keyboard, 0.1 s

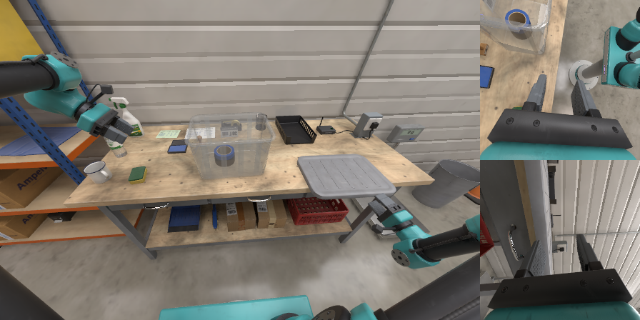R 575 566 398, -26 -9 96, -16 -98 -13, 54. L -382 279 461, 70 71 6, 9 0 -100, 45. Camera 1510, 0 65 76, 100 0 0

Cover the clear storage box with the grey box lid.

R> a6 f11 w1 i3 q2 j2
